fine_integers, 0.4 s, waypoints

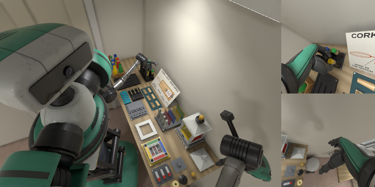R 577 -133 384, 0 0 -100, 100 0 0, 96, tips 15 -12 123, 21 106 124, 4 106 125, -13 107 122, -28 104 102. L 290 618 111, 0 0 -100, -35 -94 0, 27, tips 15 -26 124, 24 -68 126, 6 -68 125, -10 -40 66, -21 -39 60. Base. Camera 254 -248 894, -1 62 -78, 100 3 1
57676,-13253,38416,-22205,-22208,5,9600,1495,-1204,12306,2111,10565,12424,395,10633,12532,-1254,10669,12162,-2815,10436,10223,29010,61841,11139,30892,-5498,44,2737,1498,-2581,12425,2423,-6804,12556,579,-6831,12506,-1006,-3986,6616,-2111,-3876,5991,0,0,0

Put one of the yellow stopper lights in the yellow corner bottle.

57684,-13250,38421,-22214,-22219,34,9600,1492,-1200,12307,2113,10562,12425,394,10631,12533,-1256,10666,12164,-2815,10434,10224,29012,61843,10338,30999,-5420,81,1377,1508,-3246,12427,2344,-5809,12564,655,-6087,12509,-1024,-4012,6544,-2081,-3864,5997,3,-11,-5
